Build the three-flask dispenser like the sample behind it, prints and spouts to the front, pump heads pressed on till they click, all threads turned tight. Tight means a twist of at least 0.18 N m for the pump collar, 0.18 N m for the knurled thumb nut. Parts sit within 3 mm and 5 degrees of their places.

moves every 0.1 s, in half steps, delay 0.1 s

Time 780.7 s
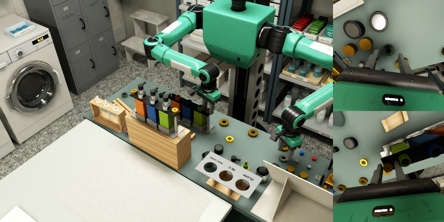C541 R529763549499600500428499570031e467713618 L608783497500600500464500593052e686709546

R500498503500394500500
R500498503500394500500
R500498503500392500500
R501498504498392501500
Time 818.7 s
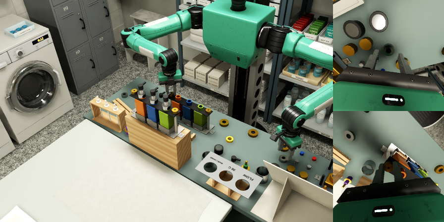C541 R485762584500600500600500506023e433719660 L608783497500600500464500593052e686709546

R500498503502606499500
R500498503502608499500e498496501
R500498503499608498500
R500498503499608498500
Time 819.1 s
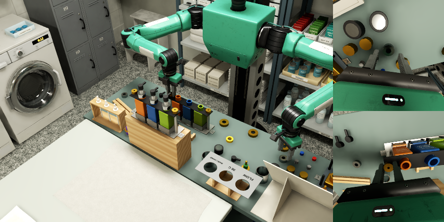C541 R486762584500600500575500434023e433719660 L608783497500600500464500593052e686709546

R498498504499606498500
R498498504500606497500
R498498504500606497500
R498498504499606498500
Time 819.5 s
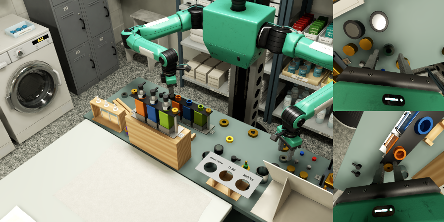C541 R486762583500600500497500400023e433720660 L608783497500600500464500593052e686709546

R498498504500608500500
R498498504500608500500
R498498504500608500500
R498498504502608499500
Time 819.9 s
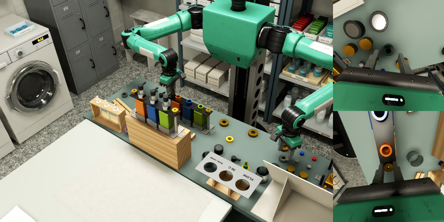C541 R486762583500600500434500425023e433720660 L608783497500600500464500593052e686709546

R498498504502606499500
R498498504502608499500
R499498506500608500500
R499498506499606498500
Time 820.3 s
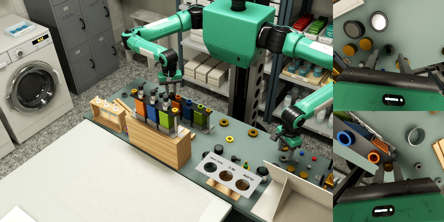C541 R485762583500600500400500494023e434721659 L608783497499600500464500593052e686709546

R499498506500606497500
R499498506500608497500
R499498506502608499500e502500496
R499498506502608499500
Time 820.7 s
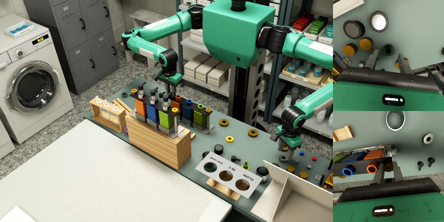C541 R485762583500600500425500567023e434723659 L608783497500600500464500593052e686709546

R501498504500606497500
R501498504500608497500
R501498504502606499500
R501498504502606499500
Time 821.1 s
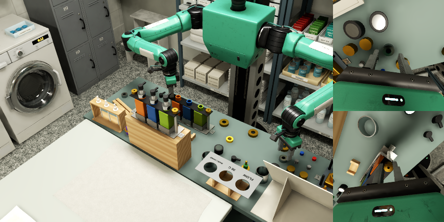C541 R485762583500600500494500600023e434723659 L608783497500600500464500593052e686709546

R501498504502600499500
R500498503500564500500
hold
hold
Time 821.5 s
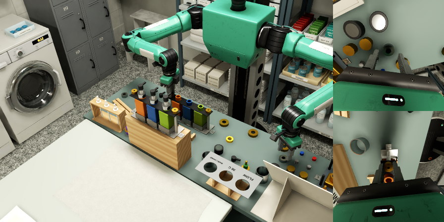C541 R485763584499600500550500587023e434724659 L608783497500600500464500593052e686709546

hold
R500498503500500500510
R500498503500500500508
hold
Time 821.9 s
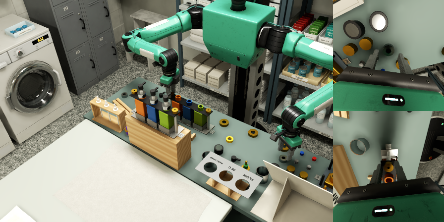C541 R485762584499600500550500587031e434724659 L608783497500600500464500593052e686709546

hold
R501498504500476500500
R501498504500434500500
R500498503500404500500
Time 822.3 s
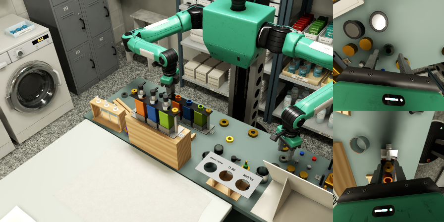C541 R485762584499600500530500595031e434724659 L608783497500600500464500593052e686709546

R500498503500394500500
R500498503500394500500
R500500503498394501500
R500500503497394500500e498488501
